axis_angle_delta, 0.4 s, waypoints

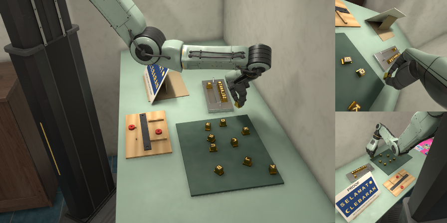R 523 259 87, 9 15 -98, -78 63 3, 4, tips 19 40 148, 21 73 150, 8 53 77, -14 51 68. Base. Camera 847 -740 757, -45 70 -56, 87 49 -8

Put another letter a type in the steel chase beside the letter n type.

position: -2.9 2.3 0.4; rotation: 0.04 0.03 -1.00 32.6; gripper: 0.0; thumb: 0.1 0.9 -0.2; index: 0.1 -0.9 -0.2; middle: 0.0 0.1 -0.1; ring: 0.0 0.0 0.0
base: 0.0 0.0 0.0
